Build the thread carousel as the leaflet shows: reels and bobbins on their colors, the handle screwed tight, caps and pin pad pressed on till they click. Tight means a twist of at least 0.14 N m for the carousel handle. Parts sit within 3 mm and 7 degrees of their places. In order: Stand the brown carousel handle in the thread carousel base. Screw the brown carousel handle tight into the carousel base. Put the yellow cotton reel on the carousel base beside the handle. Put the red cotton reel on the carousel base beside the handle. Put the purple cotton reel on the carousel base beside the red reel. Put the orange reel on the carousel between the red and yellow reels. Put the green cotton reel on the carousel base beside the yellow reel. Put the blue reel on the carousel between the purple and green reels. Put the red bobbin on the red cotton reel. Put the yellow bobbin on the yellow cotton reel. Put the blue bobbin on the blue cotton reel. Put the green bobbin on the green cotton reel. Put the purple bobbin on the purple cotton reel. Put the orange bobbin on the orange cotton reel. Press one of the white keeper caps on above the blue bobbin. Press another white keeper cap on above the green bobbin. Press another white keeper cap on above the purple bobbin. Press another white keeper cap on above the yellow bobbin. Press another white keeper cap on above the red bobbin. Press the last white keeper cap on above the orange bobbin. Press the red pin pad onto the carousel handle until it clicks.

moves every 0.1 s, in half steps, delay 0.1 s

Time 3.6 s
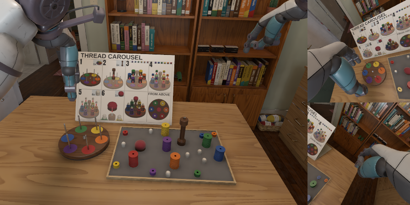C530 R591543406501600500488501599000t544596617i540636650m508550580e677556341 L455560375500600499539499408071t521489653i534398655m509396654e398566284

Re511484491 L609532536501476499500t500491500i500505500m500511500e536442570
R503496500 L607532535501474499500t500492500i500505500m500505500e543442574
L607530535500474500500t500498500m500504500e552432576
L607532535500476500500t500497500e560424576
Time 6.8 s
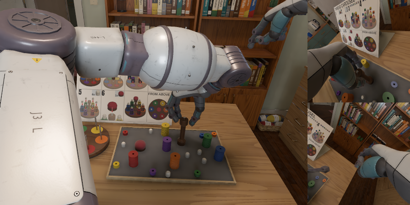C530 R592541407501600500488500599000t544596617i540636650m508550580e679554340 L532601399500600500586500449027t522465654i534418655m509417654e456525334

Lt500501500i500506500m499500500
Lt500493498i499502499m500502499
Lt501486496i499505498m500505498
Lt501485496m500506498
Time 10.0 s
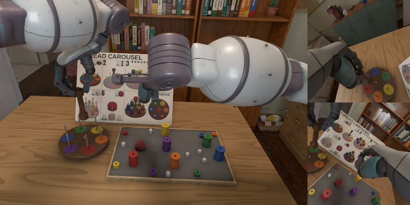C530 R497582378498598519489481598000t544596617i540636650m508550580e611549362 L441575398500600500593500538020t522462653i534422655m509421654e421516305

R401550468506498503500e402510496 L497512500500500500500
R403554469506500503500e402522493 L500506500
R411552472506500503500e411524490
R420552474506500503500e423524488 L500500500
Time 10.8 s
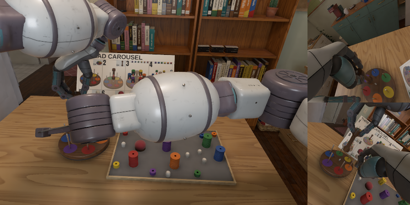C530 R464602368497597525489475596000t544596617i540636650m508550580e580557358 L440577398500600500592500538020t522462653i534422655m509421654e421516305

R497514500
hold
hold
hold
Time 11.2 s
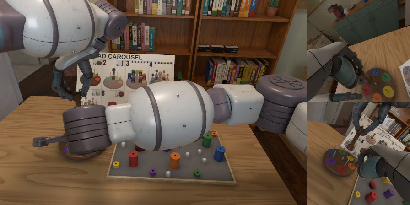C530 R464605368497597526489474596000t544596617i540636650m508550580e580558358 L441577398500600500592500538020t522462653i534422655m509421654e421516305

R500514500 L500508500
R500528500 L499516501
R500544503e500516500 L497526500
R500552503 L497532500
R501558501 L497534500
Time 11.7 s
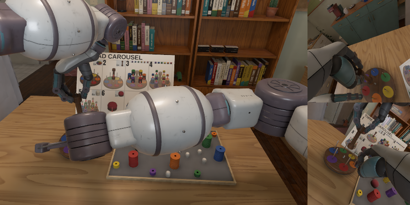C530 R464610368497597526489474596000t544596617i540636650m508550580e580561358 L440580398500600500592500538020t522462653i534422655m509421654e421517305

R500560500 L499534501
R500554500e500548497 L500532500
R500548500e501560496 L501530499
R500540500e504550496 L501522499
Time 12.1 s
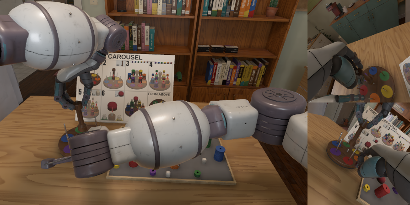C530 R464623369497597525489474596000t544596617i540636650m508550580e580572358 L440588398500600500592500538020t522462653i534422655m509421654e420522306

R500530500 L501516501
R500520500 L501510501
R501514499 L500508500
L500504500
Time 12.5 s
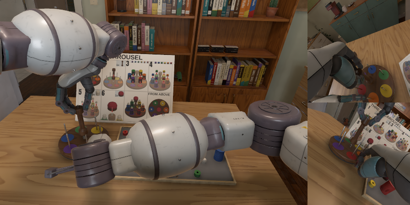C530 R464628369497597526489474596000t544596617i540637649m508550580e580576357 L440591398500600500592500538020t522462653i534422655m509421654e419523306

R500506500 Lt500484496m499509497
hold
Ri500497501
hold
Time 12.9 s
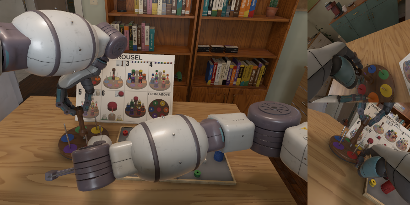C530 R464629368496596527489473596000t544596617i540638649m508550580e580576357 L440592398500600500592500538020t521462653i533422654m508421654e419523306

L499504501
Ri500496501 L499510501
Ri500496502 L499512501
L499514501e503498503
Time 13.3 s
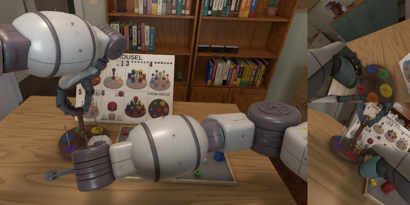C530 R464629369496596527489473596000t544596617i540638649m508550580e580576357 L440593398500600500592500538020t521462653i533422654m508421654e419524306

Ri500495502 L500512500
L500512500
hold
Ri500495502
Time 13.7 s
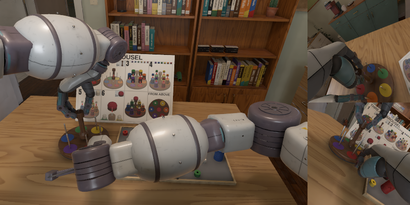C530 R464629369496596527489473596000t544596617i540637649m508550580e580576357 L440596398500600500593500538020t521462653i533422654m508421654e419524307

hold
hold
R500508500i500494502 L500504500
R500512500 L499506501
L499508501
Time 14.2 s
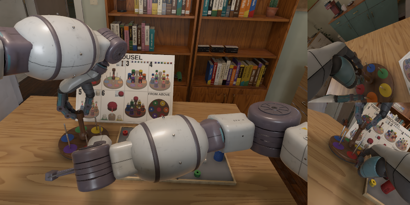C530 R464629369496596527490472596000t544596617i541638649m508550580e580576357 L440596398500600500592500538020t521462653i533422655m508421654e419524307

L499506501
Ri499493503
Ri499492503 L500504500
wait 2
Ri499491503 L499506501500546500500
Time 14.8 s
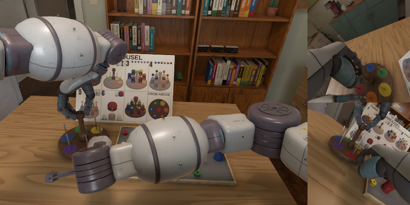C530 R464629369496596528490472595000t544596617i541638649m508550580e580577357 L440596398500600500592500538020t522462653i533422654m508422654e419524307

L499506501500592500500e448496435
L500506500501616499500e428518413
Ri498491503 L499508501501612499500e421546406
L497506503503574500500e444548437
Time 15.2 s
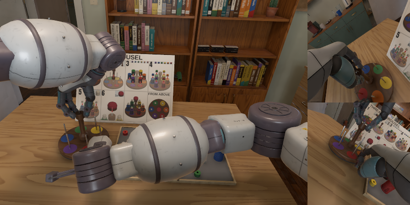C530 R464629368496596528489472595000t544596617i541637649m508550580e580577357 L440597398500600499599500488020t521462653i533422654m508421654e411525297

hold
hold
Ri499490504
L497506503500508500500
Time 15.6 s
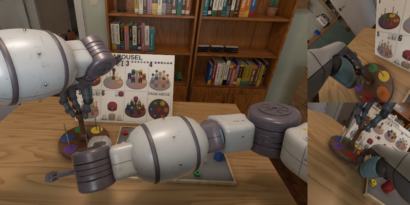C530 R464629369496596528489472595000t544596617i540637649m508550580e580577357 L440597398499600500590500457020t520463653i533423654m508422654e404530289

L496506502499548499500
L496506502499588499500e451528418
L496506499501604499500
L496506499501600499500e456532415
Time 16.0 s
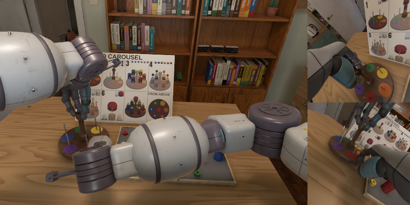C530 R464629368496596528489472595000t544596617i540637650m508550580e580577357 L440597398500600499567499425020t521463653i533423654m508422654e397535277

R500510503i499490503 L496506499501578499500
L496506502501540499500
hold
L496506502501502499500
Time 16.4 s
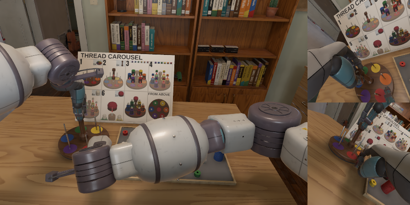C530 R464629369496596528490472595000t544596617i540636650m508550580e580577357 L440597398499600499529500404020t521463653i533423654m508422654e394538270

hold
hold
L497506500500530500500
L497506500500560500500
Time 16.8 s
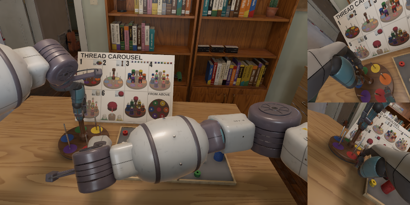C530 R464629369496596528489472595000t544596617i540636650m508550580e580576357 L440597397500600500527500404020t521463653i533423654m508422654e393539269

L496506502499576499500e489516476
L496506502499576499500
L496506502499574499500
L496506502500572497500e499534513
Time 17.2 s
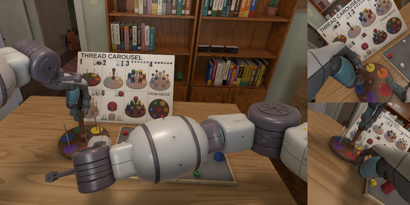C530 R464629369496596528490472595000t544596617i540636650m508550580e580577357 L440597397499600500482500402020t522462653i533422654m508422654e392541266

L496506502500554497500e499540516
L499506501501528499500t500484495i499507498m501506497
L499506501t500492498i500504499m500503499
L499504501t499500500i499500500m499500500
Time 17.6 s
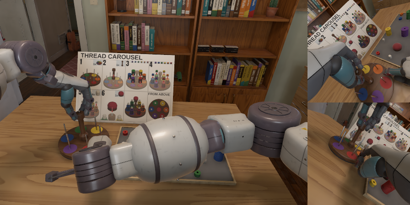C530 R464629369496596528490472595000t544596617i540636650m508550580e580576357 L440597397500600501448501415020t522462653i534422654m508422654e392547268

Ri499490502 Lt500501500i500499500m499500500
L499504501499498499500t500501500m500499500
L499504501499480499500i500499500
L499502501500452500500t500501500i500498500m500498500
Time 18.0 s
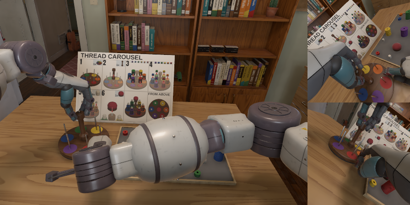C530 R464629369496596528490472595000t544596617i540636649m508550580e580577357 L440597398500600500452500412024t521465654i534421655m508420654e392547268

Ri498491503 L500500500500432500500t500505500i499494500m500495500
L500498500501424501500t500510499i500490499m501491500
Ri499491504 L500500503501422501500i500492500
L500500503501420501500t500505500
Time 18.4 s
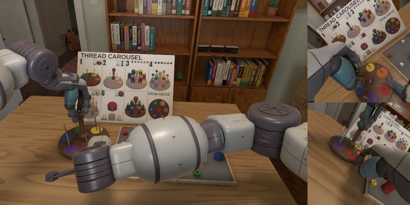C530 R464629369496596528489472595000t544596617i540636649m508550580e580577357 L440597397501600500501500400040t521473653i534412654m508412654e391545267

Ri499490504 L501500501501416501500t500501500
L503500503500410503500
L502502504499402501500e531476570
L502502504499394501500
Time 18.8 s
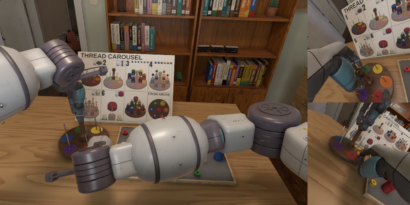C530 R464629369496596528490472595000t544596617i540636650m508550580e580577357 L440597397502600500560499420043t521474653i534410655m509411654e395543276

L500500503499386501500e556474604
L503500503497382503500e564476610
L504500504497382503500t500498500i500502500m500502500e576460609
L503506503494382503500t500495500i500506500m500505500e587438603
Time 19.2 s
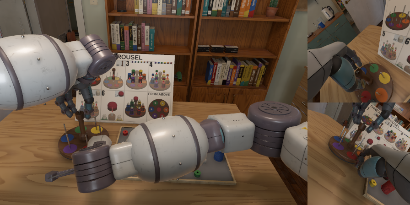C530 R464629369496596528490472595000t544596617i540636650m508550580e580576357 L440597398502600502599498489042t521474653i534411655m509411654e407537296

L502500504494394503500t500491500i500509500m500508500e583430584
L500496503494434503500t500489500i500511500m500510500e557450551
Lt500490500i500505500m500505500
Lt500498500i500505500m501500500e510488507
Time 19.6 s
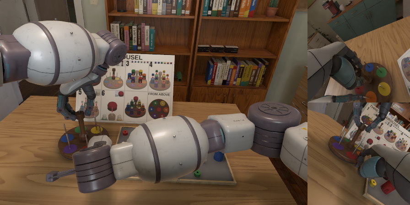C530 R464629369496596528489472595000t544596617i540636650m508550580e580576357 L440597398500600500593500538023t521464653i534421655m509420655e418528306

Lt500499499i500502499m500502499
L499502501500502500500t501492497i499505498m500505498
L499502501500512500500t501486496i499507498m500507498
L500502500500552500500t501490497i499505498m500505498e472492463
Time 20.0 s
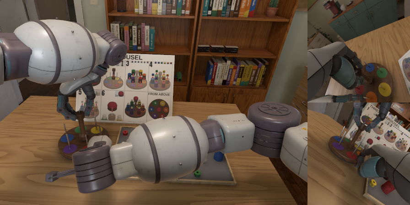C530 R464629369496596528489472595000t544596617i540636650m508550580e580577357 L440597398500600500594500535021t522463653i534422654m509421654e418527306

Ri499491503 L499502499500592500500t501490498i499506499
L499502499500612500500t501490498m500505499
L499502499501616499500t501488497i499507498m500506498
L499504499501618499500t500485496m500507498e420558392
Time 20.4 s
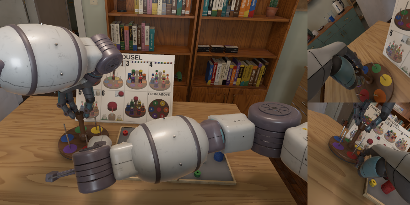C530 R464629369496596528489472595000t544596617i540636650m508550580e580576357 L440597398500600499594500465021t522463653i534422655m509421654e406528291

L499502499501616499500t500484496i499508498
L496502499503610497500
L497502500503602497500e458536416
L497502500503592497500m499507497
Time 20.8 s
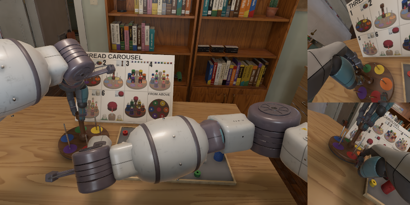C530 R464629369496596528490472595000t544596617i540636650m508550580e580577357 L440597397499600499542500409020t522463653i534423655m509421654e395538273

Ri499492503 L497502500501582496500
L497504500501578496500e486520468
L496504502500576497500
L496502502500574497500
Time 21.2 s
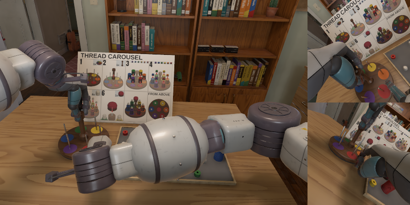C530 R464629369496596528489472595000t544596617i540636650m508550580e580577357 L440597397499600500486500401020t522462653i534422655m508421654e392542266

L497502503500574497500
L497502503500560497500e502526518
L499502501500534497500
Lt500492498i499505499m500504499
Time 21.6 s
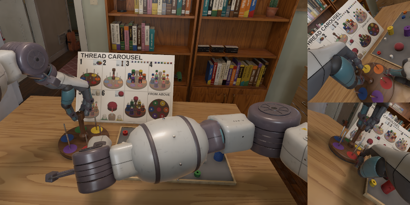C530 R464629369496596528489472595000t544596617i540636650m508550580e580577357 L440597397499600501450500414020t522463653i534422655m508421654e392546268

L499500501t500499500i500501500m500501500
Lt500501500i500499500m500499500
L499500501499498499500
L499500501499484499500t500501500i500499500m500499500
L499502501500458500500i500499500m500499500
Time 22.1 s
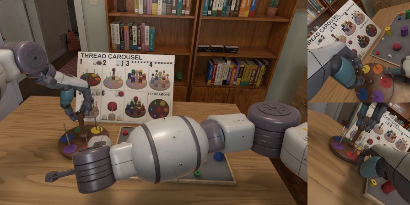C530 R464629369496596528489472595000t544596617i540636650m508550580e580577357 L440597397500600500449500414024t522464653i534421655m508420655e392546268

L499502501500436500500t500504500i500495500m500495500
L501502501500428500500t500509500i499490499m500492500
L500500503500424500500t500509500i499490499
L500500503501422501500t500505500i499494500
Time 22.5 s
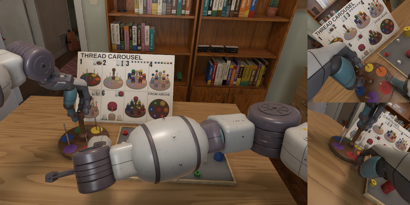C530 R464629369496596528489472595000t544596617i540636650m508550580e580577357 L440597397501600500490500400036t521470653i534414655m508414655e391545266

L501502501500418503500i500499500m501498500
Ri500491502 L501504501500412503500e521478550
L500502503499406501500
L502502504499396501500e539466581
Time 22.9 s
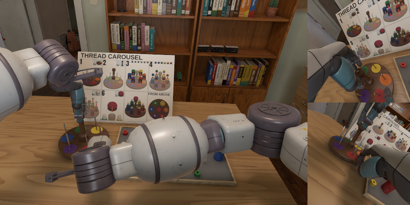C530 R464629369496596528490472595000t544596617i540636649m508550580e580577357 L440597397501600500548500412042t521473653i534410654m509411655e395542275

L502502504499388501500
Ri499490503 L503502503497382503500e563472608
L501504501497382503500t500499500m500501500
L502502504496382504500t500495500i500504500m500505500e578456601
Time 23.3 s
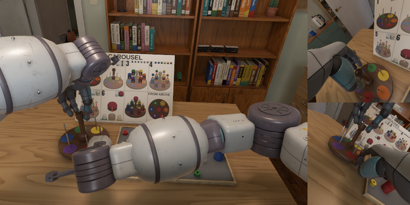C530 R464629369496596528490472595000t544596617i541636649m508550580e580576357 L440597398502600501596498472042t521473653i534411654m509411655e406537294

Ri499491504 L502504504494386503500t500492500i500508500m500508500e587440595
L502498504494420503500t500489500i500510500m500510500e569442564
Ri499490504 L500500500496464502500t500490500i500510500m500505500e536464529
Ri498491503 Lt500497500i500505500m500501500
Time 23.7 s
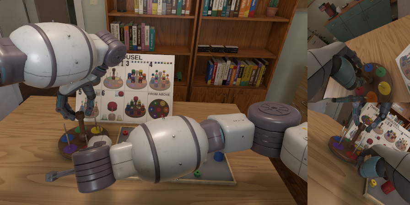C530 R464629369496596528490472595000t544596617i541636650m508550580e580576357 L440597398501600501594499535028t522466653i534418655m509418655e417529306

Li500501500m500503499
L499502501499502501500t500492498i499502499m499505498
L500502500499506501500t501487496i499504498m499507497
L500502500500540500500m499506498
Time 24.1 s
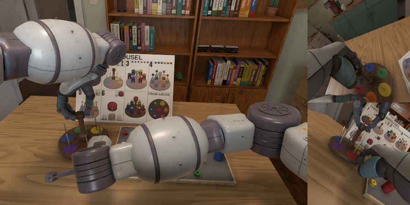C530 R464629369496596528490471595000t544596617i540636650m508550580e580577357 L440597398500600500593500537022t522464653i534421655m509420654e418526306

Ri499492503 L499504499500582500500t501487496i499506498m500507498
L497502497500608500500t500486496i499507498m500508498
L499502499501616499500t500484496i499508499
L497502500501618499500t500482495i499508498m500508497e420548392
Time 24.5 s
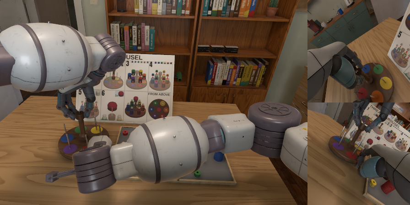C530 R464629369495596528489472595000t544596617i540636650m508550580e580577357 L440597398499600499598500481021t523463653i534422654m509422654e407529293

L496502499501618499500
L496502499501612499500
L497502500503606497500e453538410
Ri499492502 L497502500503596497500
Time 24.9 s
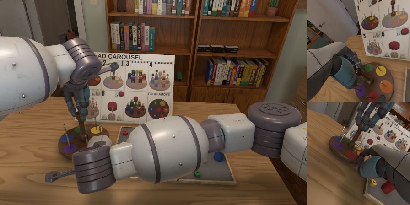C530 R464629369496596528489472595000t544596617i540636650m508550580e580576357 L440598397499600499554500416020t522463653i534422654m509422654e395538274

L497502500503586497500
L497502500501580496500e485520464
L497502500500576497500
Ri500492503 L497502500500576497500
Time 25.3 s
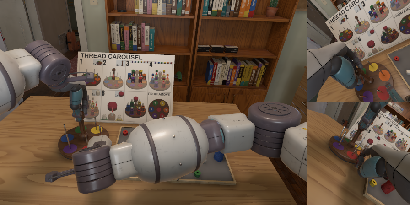C530 R464629369496596528489472595000t544596617i540636649m508550580e580577357 L440598397499600500497500400020t522463653i534422654m509421654e392542266

L499502501500574497500
L499502501500568497500t499483495
L499502501500542497500e502520516
L499502501500516497500
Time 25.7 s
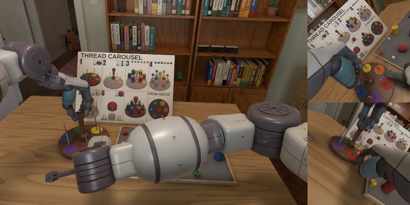C530 R464629369496596528490472595000t544596617i540636649m508550580e580577357 L440597397499600500455500411020t522462653i534422654m509421654e392545268

L499502501
hold
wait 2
L497504503
hold
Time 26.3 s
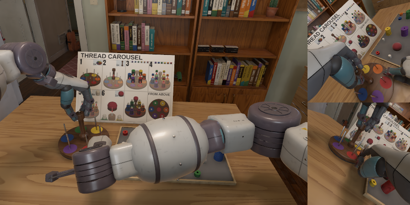C530 R464629369496596528490472595000t544596617i540636650m508550580e580576357 L440598397500600501448501414020t522462653i534422654m509421654e392546268

hold
Lt500484495
Lt500492498i499503499m500504499
L497502503t500501500i500499500m500500501
L497502503499498501500m500499500
L497502503499494501500i500499500
Ri499491503 L500502503500470500500t499500500m500499499
L499502501500444500500t500501500i500499500m500498500
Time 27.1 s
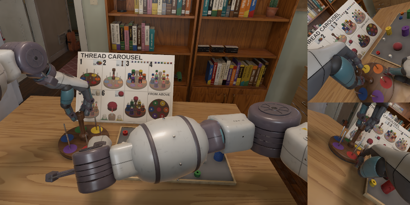C530 R464629369496596528490472595000t544596617i540636650m508550580e580576357 L439598398500600500452500412024t522465653i534420654m509420655e392546268

L500502500500430500500t500505500i500495500m500495500
Ri499492503 L501502501500426500500t500510500i499490500m500492500
L501500501501422501500t500508500i499490500m500493500
L501502501501420501500t500504500i500495500
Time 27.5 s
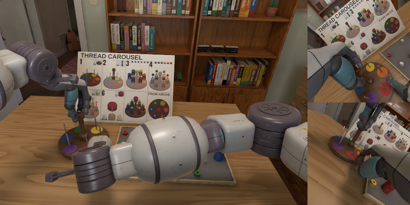C530 R464629369496596528490472595000t544596617i540636650m508550580e580576357 L439598398501600499499499400038t521471653i534413655m509414654e392544267

L501502501501416501500
L503502503501408501500i500501500e524474556
L503502503499400501500
L502502504497392503500e548468595
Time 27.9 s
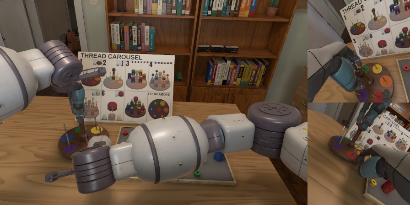C530 R464629369496596528490472595000t544596617i540636650m508550580e580576357 L440598397502600501557500418042t521473653i534410655m509411655e396541277

L502504504497386503500
L502502504497382503500e567478610
L503502503496382502500t500497500i500503500m500503500e576468606
L502502504494382503500t500493500i500506500m500507500e587444600
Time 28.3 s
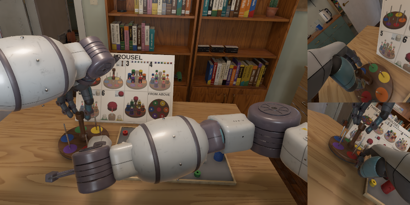C530 R464629369496596528490472595000t544596617i540636650m508550580e580577357 L440598398502600502599498485042t521473653i533410655m509411655e408536297

L502502504494404503500t500490500i500509500m500510500e578442578
L500498503497448503500t500489500i500511500m500511500e548456542
Lt500496500i500505500m500505500
L499500499t500502500i500505500m500500499
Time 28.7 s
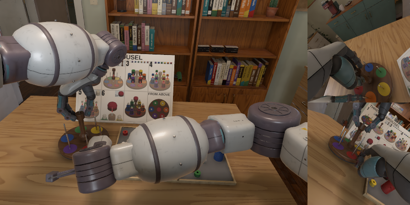C530 R464629369495596528489472595000t544596617i540636650m508550580e580577357 L440598398500600501593499537025t522464653i534419655m509419655e418528306

L500502500497502500500t500495498i500501499m500504498
Lt500487496i499504498m499506497
L499502501500522500500t500486496e493490488
L499502501500564500500t500488497i499505499
